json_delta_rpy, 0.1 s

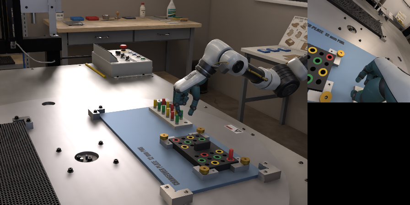R 538 -496 84, 0 0 -100, 86 -51 0, 10, tips 15 29 125, 16 64 126, 6 43 74, -10 40 66, -22 39 60. Base. Camera 1425 316 533, -64 -70 -33, -75 67 4

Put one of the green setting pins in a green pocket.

{"arm": {"position": {"x": -3.1, "y": -11.3, "z": -2.1}}}
